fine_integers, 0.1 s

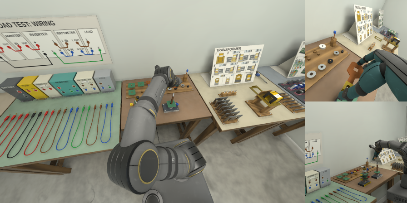R 433 -46 190, 39 6 -92, 14 -99 -1, 46, tips 13 -1 105, 12 79 106, 6 37 53. Base. Head -10 52. Camera 13 146 613, 61 -11 -79, -17 -99 0
43278,-4585,18973,-30342,-2146,-6261,4599,1302,-57,10504,1243,7875,10599,560,3729,5289,0,0,0,-1733,9087

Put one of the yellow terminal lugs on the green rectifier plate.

40829,-3646,17362,-30791,-47,-6203,3098,1372,1244,10603,1348,6587,10692,563,3731,5280,-21,-3,0,-1735,9087
